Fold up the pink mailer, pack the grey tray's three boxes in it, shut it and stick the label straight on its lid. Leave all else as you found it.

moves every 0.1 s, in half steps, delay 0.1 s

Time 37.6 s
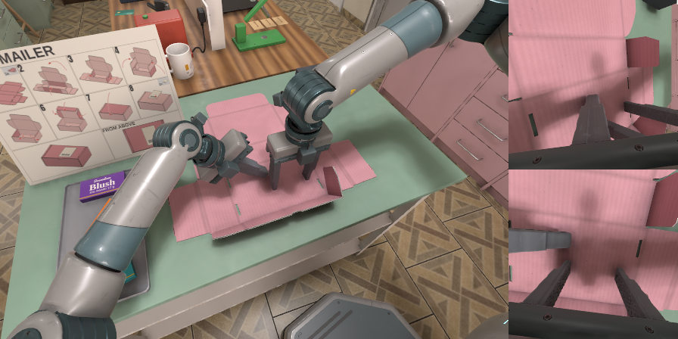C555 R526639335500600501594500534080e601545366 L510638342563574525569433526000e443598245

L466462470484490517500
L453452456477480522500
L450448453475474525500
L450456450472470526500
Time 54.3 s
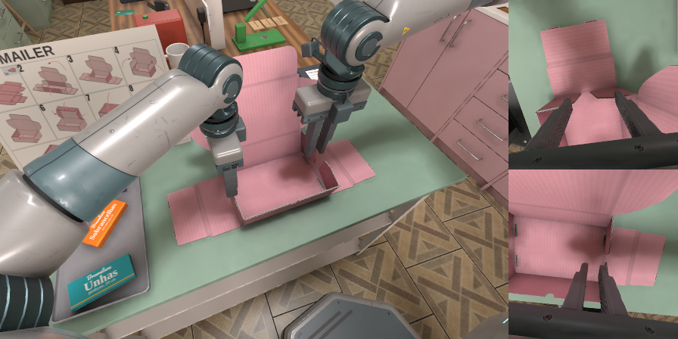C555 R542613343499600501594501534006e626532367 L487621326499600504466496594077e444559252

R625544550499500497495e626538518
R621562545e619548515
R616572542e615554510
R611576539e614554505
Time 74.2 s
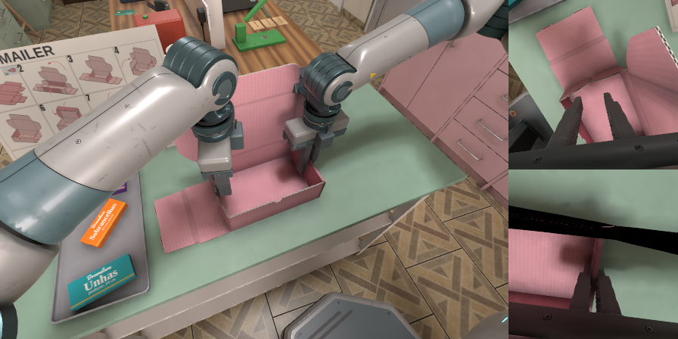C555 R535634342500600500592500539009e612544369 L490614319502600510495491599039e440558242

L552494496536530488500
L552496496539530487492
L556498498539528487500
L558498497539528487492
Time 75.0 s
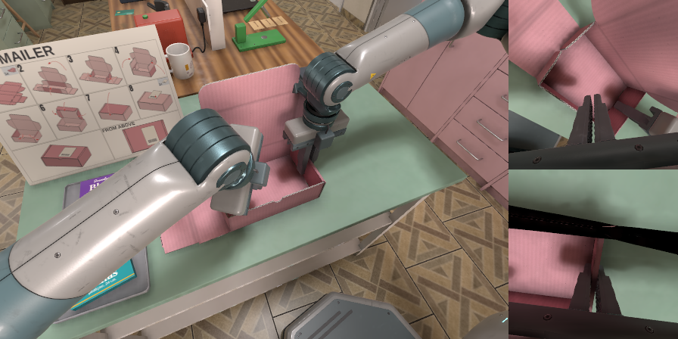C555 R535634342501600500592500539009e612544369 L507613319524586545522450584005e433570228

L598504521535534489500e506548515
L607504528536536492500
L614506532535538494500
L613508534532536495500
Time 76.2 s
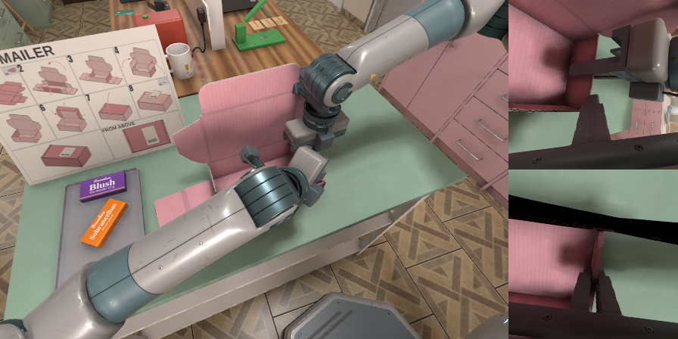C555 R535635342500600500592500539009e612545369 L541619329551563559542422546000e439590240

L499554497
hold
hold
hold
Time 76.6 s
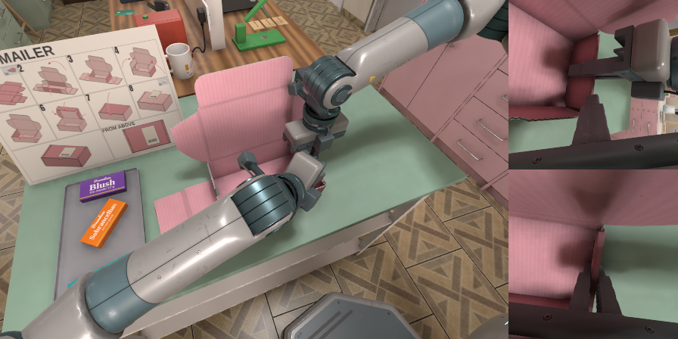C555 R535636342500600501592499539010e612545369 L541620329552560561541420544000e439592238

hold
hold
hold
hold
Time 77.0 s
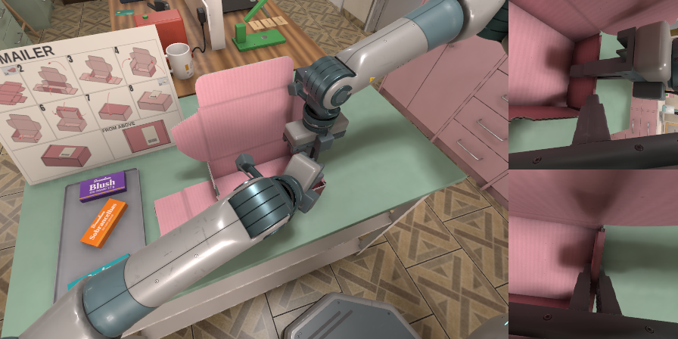C555 R535636342500600501592500539009e612546369 L540620329552560561540420544000e438592237

hold
hold
R498510499
R498504499498500499503
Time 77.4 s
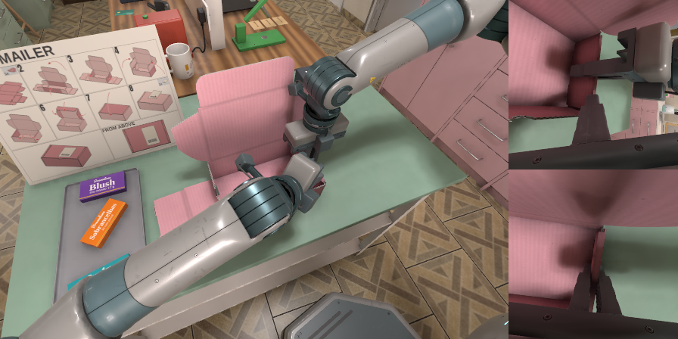C555 R535636342500600500592500539010e612546369 L540621329552560561540420544000e438592237

hold
hold
hold
R500500500 L504540500
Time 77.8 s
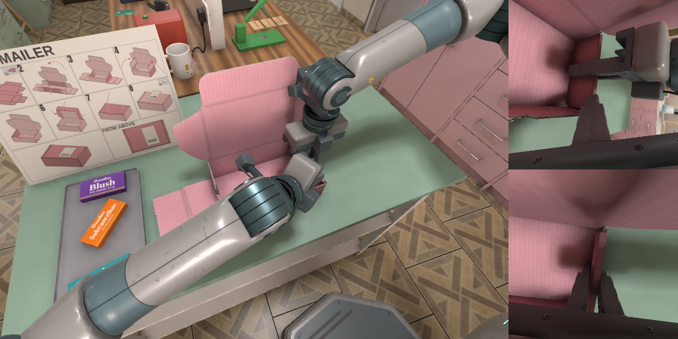C555 R535637342500600500592500539013e612546369 L540621329552560561540420544000e439593237

L506524501
R500500500500500500495 L505504503
L497482501487500511500
L483462498488504514500
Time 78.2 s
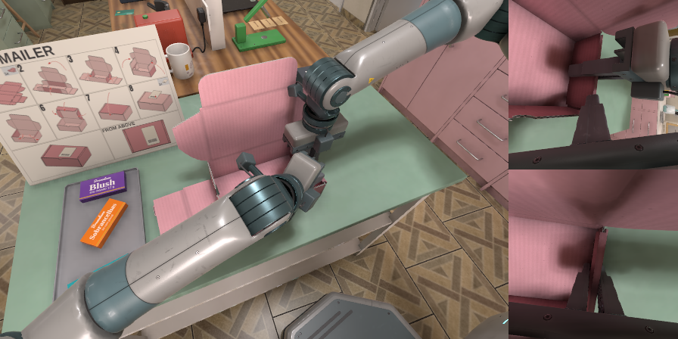C555 R535637342500600500592500539010e613546369 L540621329552562559541421546000e439591239

L451456489484510521500
R503500499 L419462477480514528500
R512500502 L396476469476518532500
R523500508 L389484465475520534500
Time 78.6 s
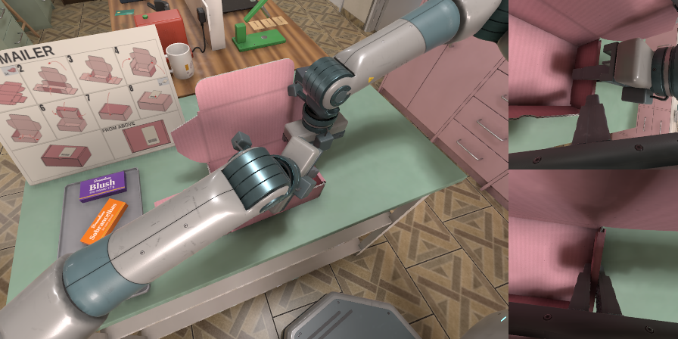C555 R535637342500600500592500539009e613546369 L532615327546573551552431551000e437577238

R533500511e519504503 L388488467475522534500e492432477
R536500513e528502506 L388490467474522536500
R527504510e520500504 L385492469474520536500
R517508507e510504503 L382496470474520536500
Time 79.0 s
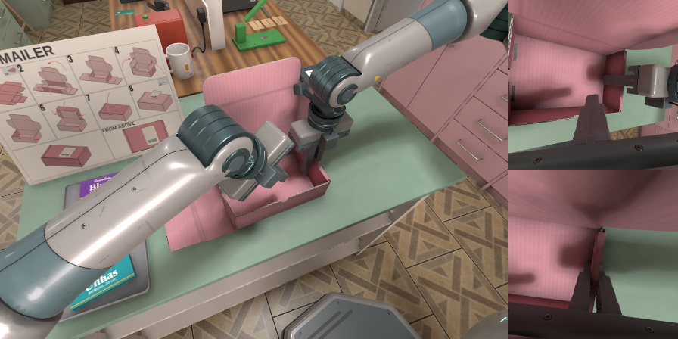C555 R540637344500600500592500539009e618546370 L514613322536586535569450552000e436566234

R506512501e497506501 L379502476474520536500
R504516500e495512502 L375506478474520536500
Re495512502 L373512479474520536500
R504518500 L371522478475518534500
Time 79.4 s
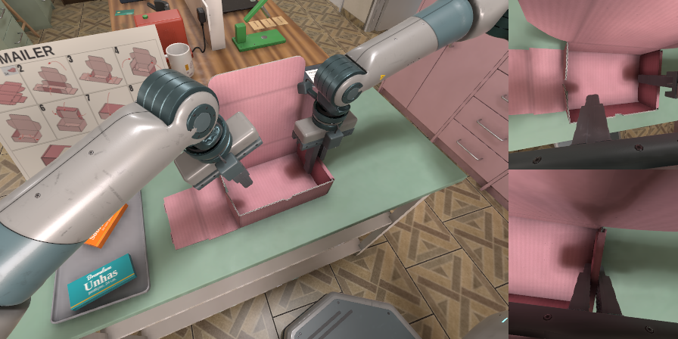C555 R541637344500600500592500539009e618545370 L494613318522596519583471548000e436561234

L374536473479516530500
L377550467483512523500
L380560462488508518500
L383566460490506515500
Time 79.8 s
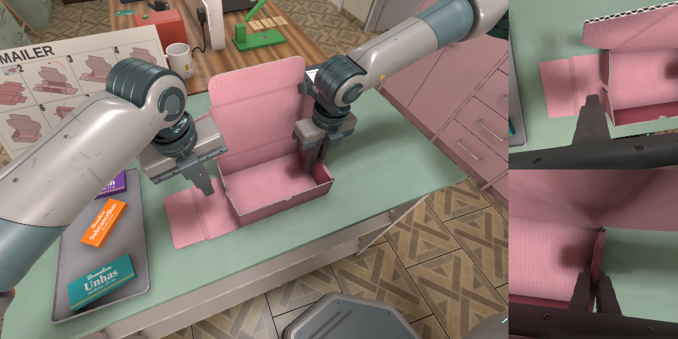C555 R541637344500600500592500539010e618545370 L474619314509599507590489543000e435562231

L389568458493506512500
L397566460493506512500e487528457
L412556466494504511500e490520460
L431542472
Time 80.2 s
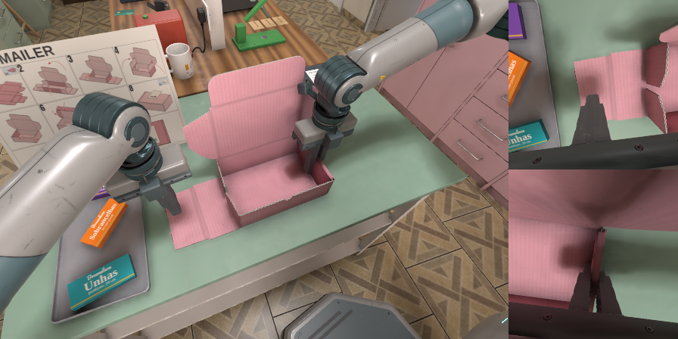C555 R541637344500600500592500539009e618545370 L456630307503600502592497540000e433567223

L458526482497502505500
R504514500
hold
hold
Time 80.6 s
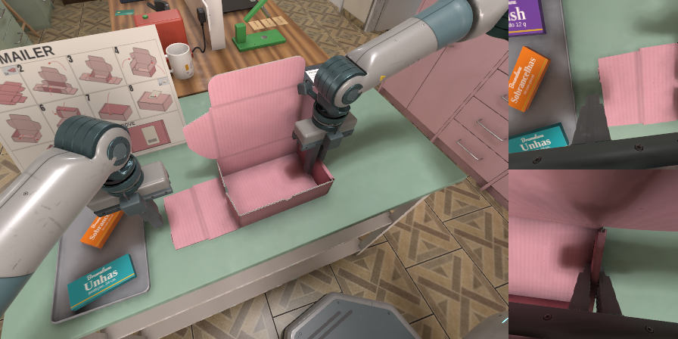C555 R541637344500600500592500539009e618545370 L449634304500600501592500539000e432568221

L502498501
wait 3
L505498503
L506496506
hold
hold
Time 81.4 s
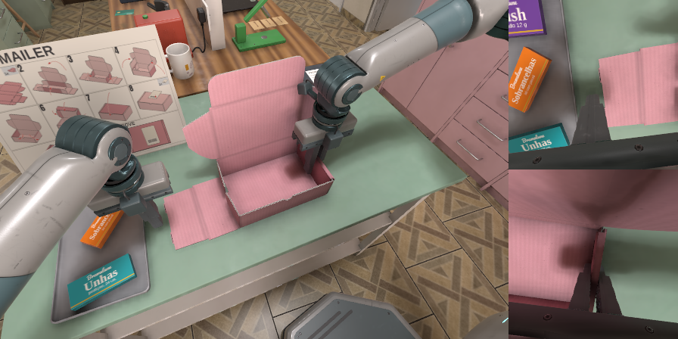C555 R541637344500600500592500539009e618545370 L449634305500600500592500539000e432568221

hold
L503502499
L503512499
L504524502
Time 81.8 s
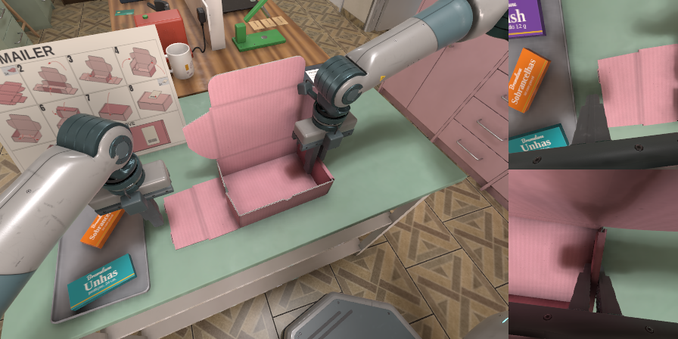C555 R541637344500600500592500539009e618545370 L449635305500600500592500539000e432568221

L504532502
L505532503498500499500
L510522503
L517512507
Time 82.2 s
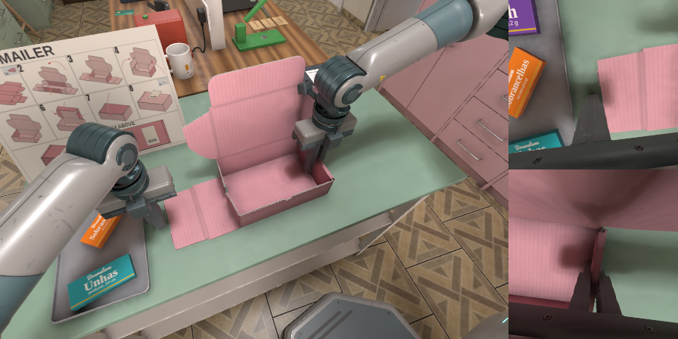C555 R541637344500600500592500539009e618545370 L450640305500600500592500539000e432570222

L520502509
L524502511
L517502507
L517500507
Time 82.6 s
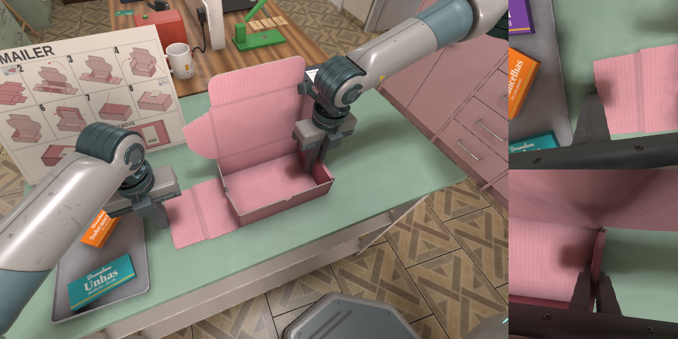C555 R541637344500600500592500539009e618545370 L451639306499600499592501539000e433570224

L517490507
L519476506
L523458508
L527446510
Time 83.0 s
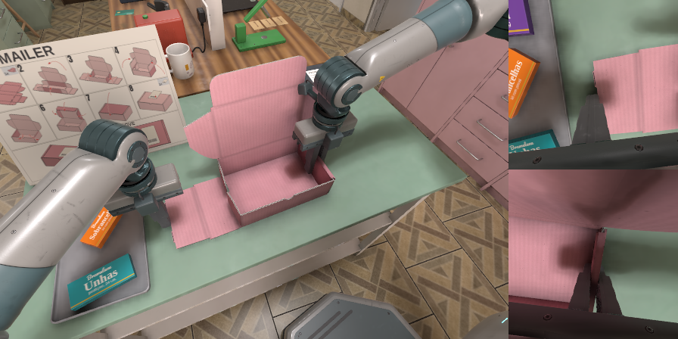C555 R541637345501600500592499539010e618545370 L452637306499600499592501539000e433569225

L535442515e506472519
L542444518e507472524
L552454521e509476530
L557470524502502496510e510486533
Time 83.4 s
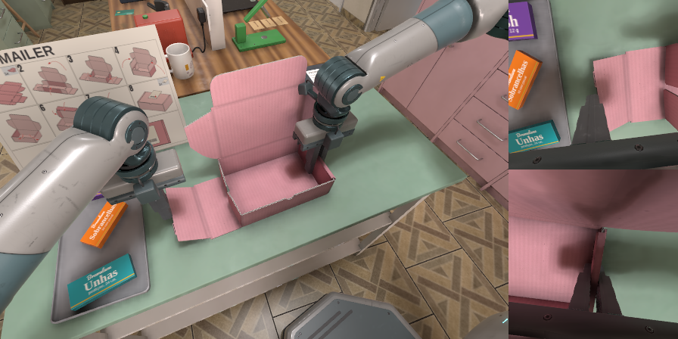C555 R541637345501600500592499539009e618545371 L456628308499600499592502540000e434564228

L556488523502502496509e510496533
L554498522502502496526e509500530
L542480518e509490525
L543458517503500499540
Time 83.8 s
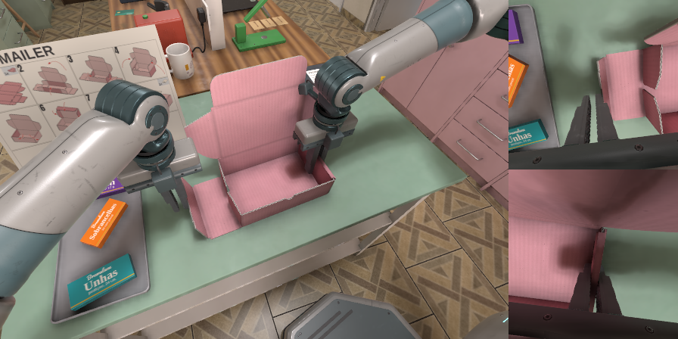C555 R541637345501600500592499539009e618545370 L464625312500600499592501539030e435563232

L555450521501500498524
L567454527500500500512
L578470533
L584486534
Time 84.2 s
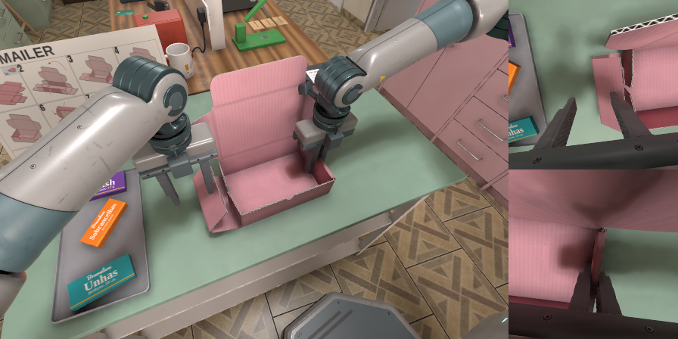C555 R541637345501600500592499539009e618546370 L474618315500600499592501539062e438559239

L584502534
L582514533
L574520531e527502555
L564524525
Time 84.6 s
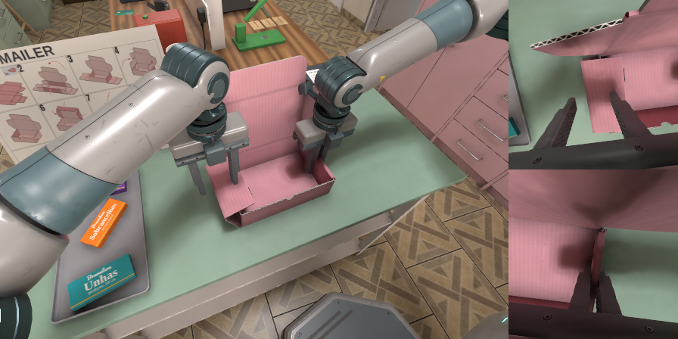C555 R541637345501600500592499539009e618546370 L487619321500600500592501539062e443558249

L543532517
L525542509
L506550501
L496554495501500498489
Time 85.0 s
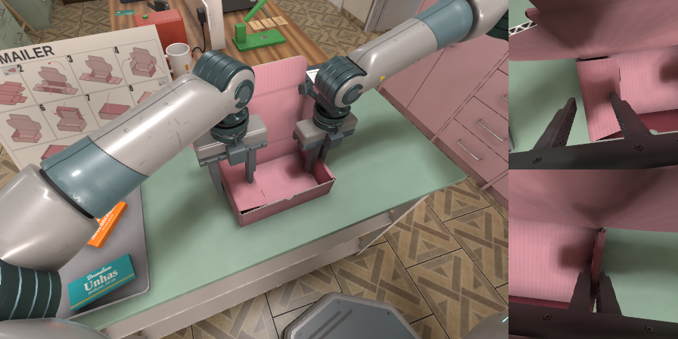C555 R541637345501600500592499539009e618546370 L492625323500600500592500539062e445561253

L486548492
L482542490500500500475
L480530491
L480520491500500500477
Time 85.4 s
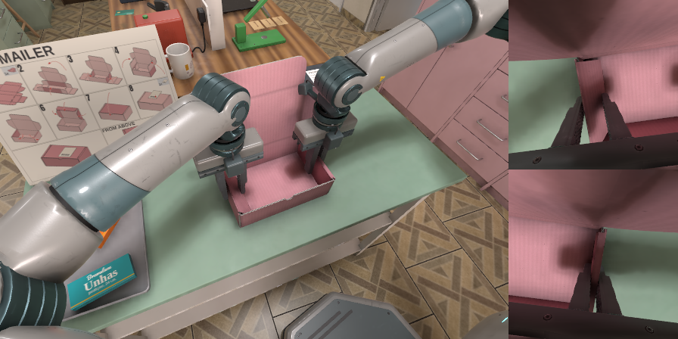C555 R541637345500600500592500539009e618546370 L490632322500600500592500539032e443565252

L483520493
L493524496
hold
hold
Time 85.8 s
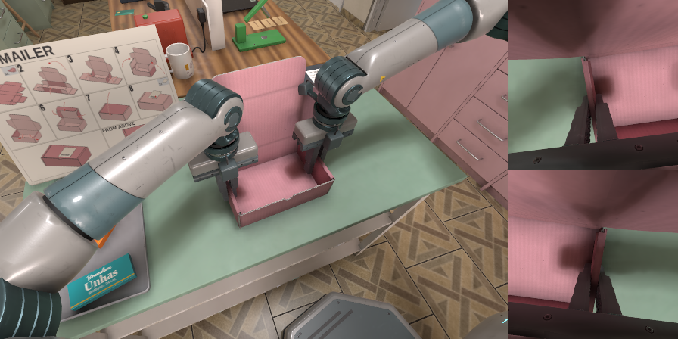C555 R541638345500600500592500539009e618546371 L488633322501600500592499539010e442566250

L499518497
hold
hold
hold
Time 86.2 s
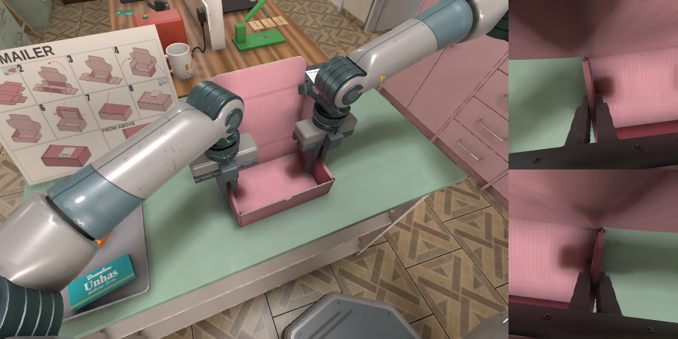C555 R541638345500600500592500539009e618546370 L488634322500600500592500539009e442566250

R501496498
R502478496501500498513
R500446496
R499412493500500500517
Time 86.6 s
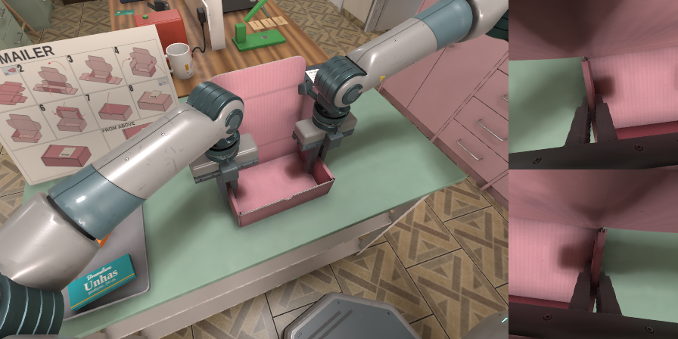C555 R541636344501600500592499539010e618545370 L488634322501600500592499539010e442567250

R497386489498502504500
R492380482497504510500e525442486
R476394469496510525500e539454491
R466424461493516537495e550476500
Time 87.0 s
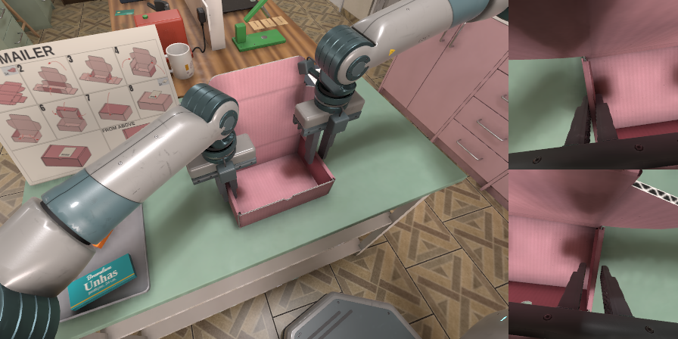C555 R540618342500600501593500537026e619534367 L488635322503600501592497539009e442567249

R458464455493522542500e543498505
R450480453492524544494e535506507
R448488449494526545500
R449490447494526545495
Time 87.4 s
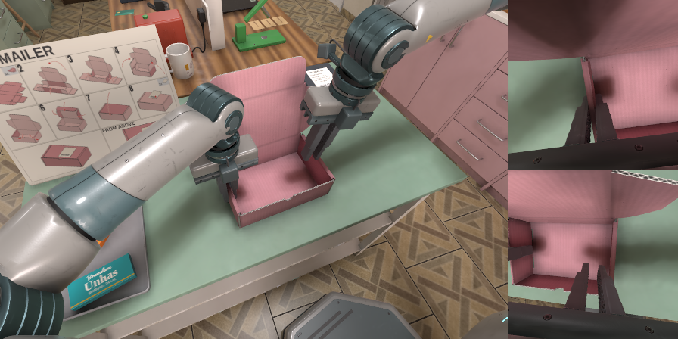C555 R533613335477597500594522525016e625534368 L488635322500600500592500539009e442567250

R449492447494524545500
R445492445494524545497
R439494444494524545500
R429496441493524542495e461528504
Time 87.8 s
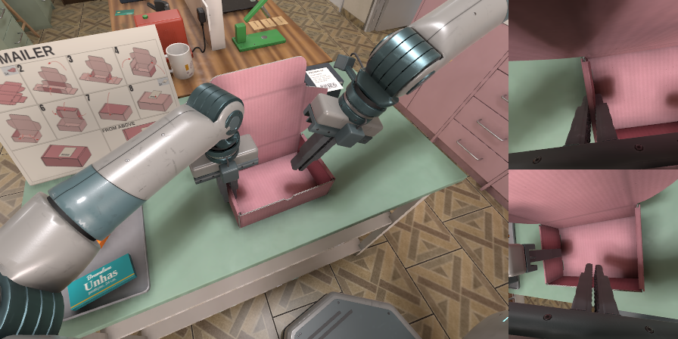C555 R524612327454589502589545511005e626536369 L488635322500600500592500539009e442567250

R415500438493524542500
R401502435493524542500
R389506431495524543500
R384510433495524543500e377590492
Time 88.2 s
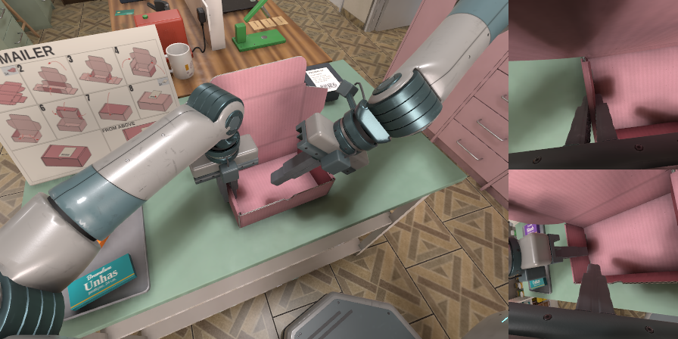C555 R509613317436577507577564498000e613544369 L488635322500600500592500539009e442567250

R394518443495520534500e385588486
R413526460497514526500e408578485
R442534478499508515500 L498508499
R469538490 L498510499
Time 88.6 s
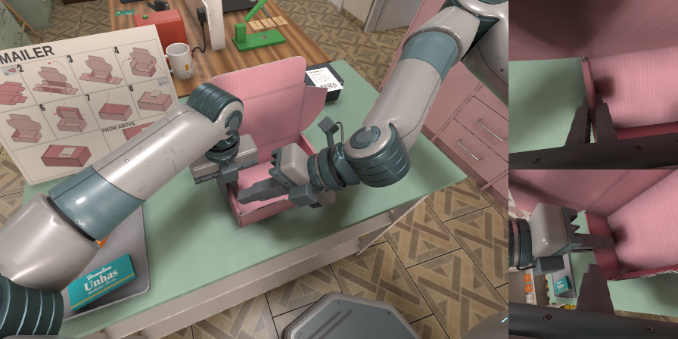C555 R494616310426566512565575490000e596556366 L488635322501600500592499539009e442567250

R490538497 L498514499
R501538498 L498516499
R504544500 L498518499
R505550498 L499520497
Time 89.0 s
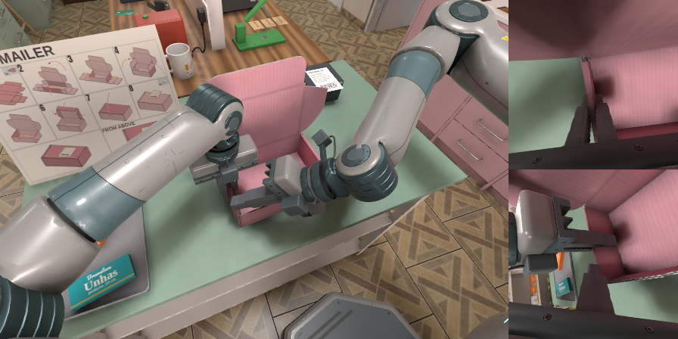C555 R493620309423563513562578490000e595562366 L488635322501600500592499539010e442567250

R505548498
hold
hold
hold
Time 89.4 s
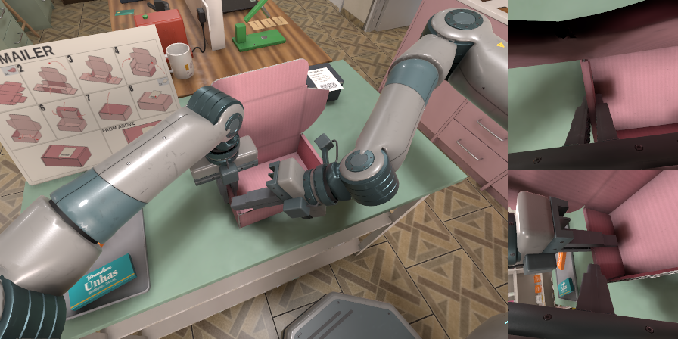C555 R493620309421560513559580490000e596564367 L488636322500600500592499539010e442568250

R501528498 L499500497
R500508500e490468493 L499484497499500502513
R507484504498498483500 L499454497
R520462509502496480500 L501420498500500500504
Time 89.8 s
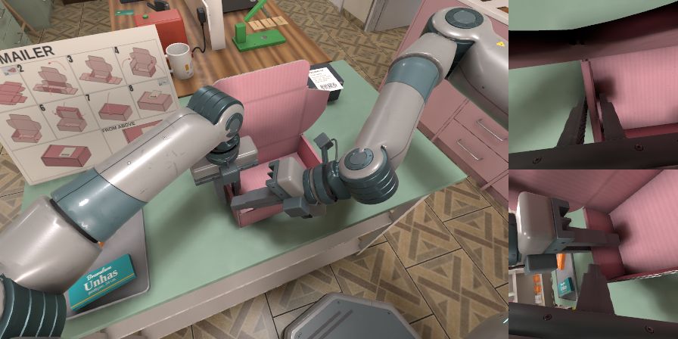C555 R493619309423563512562578489000e595561367 L488635321500600500592500539023e442567250

R555448521503490474500 L502396496500502500500e504442497
R590442531505482469500 L494394490500504500500e501440489
R615450539504478463500 L461418484500514500500
R626458545503478461500 L424450477500524500505
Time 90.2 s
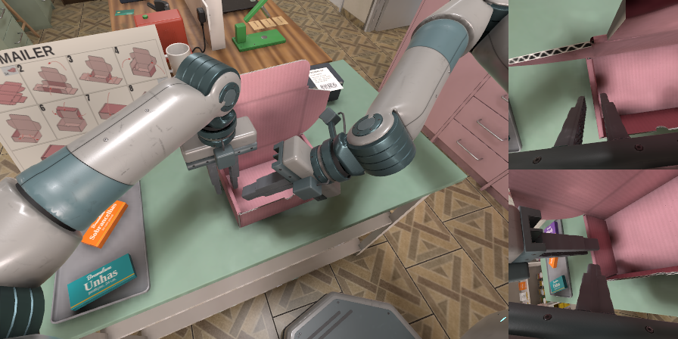C555 R504612314433574508574568496000e607544367 L486619320500600500593500537027e442558248

R623462550496484461500 L392486473500534500500
R620464556489496465500e626442502 L376506469500538500506
R615468569477516472500e631470505 L370516466499540502500
R611472581468534478510e635494507 L370518466499542502506
